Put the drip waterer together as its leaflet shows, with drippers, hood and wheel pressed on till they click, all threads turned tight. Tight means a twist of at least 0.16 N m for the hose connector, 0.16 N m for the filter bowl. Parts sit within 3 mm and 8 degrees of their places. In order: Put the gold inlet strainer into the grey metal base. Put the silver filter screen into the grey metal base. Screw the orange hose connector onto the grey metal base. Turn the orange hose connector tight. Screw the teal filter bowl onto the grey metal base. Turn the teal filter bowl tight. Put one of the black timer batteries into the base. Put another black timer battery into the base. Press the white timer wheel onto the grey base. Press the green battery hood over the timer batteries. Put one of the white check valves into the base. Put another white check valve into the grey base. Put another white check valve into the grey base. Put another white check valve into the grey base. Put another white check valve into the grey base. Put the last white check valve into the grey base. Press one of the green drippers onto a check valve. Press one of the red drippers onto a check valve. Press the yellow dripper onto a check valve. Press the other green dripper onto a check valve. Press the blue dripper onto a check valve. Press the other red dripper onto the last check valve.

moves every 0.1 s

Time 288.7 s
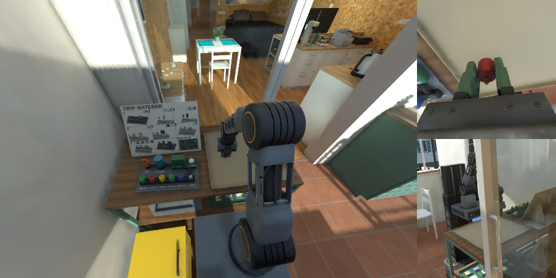C547 R521656365501600500600499501027e530547305 E493547

R443491464499498501500
R443492463499498501500
R443493464499498501500
R447496466
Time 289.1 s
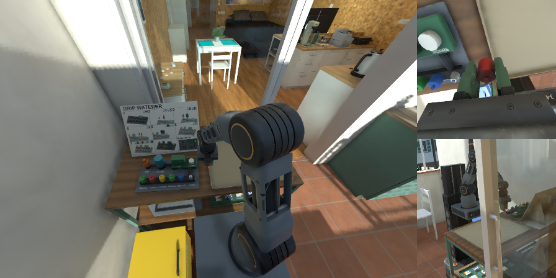C547 R496652350500600500600500503027e523543295 E493547

R453499470500499500500
R463504476500499500500
R473508483499499501500
R483510490499499501500
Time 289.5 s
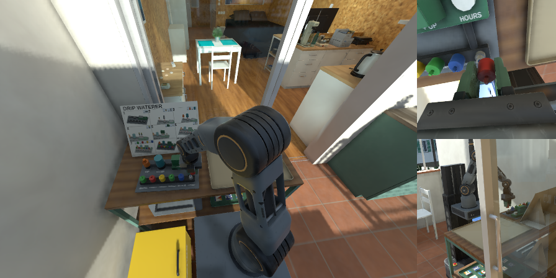C547 R479654339501600500600499505027e516544292 E493547

R492509496
R497506499
hold
hold
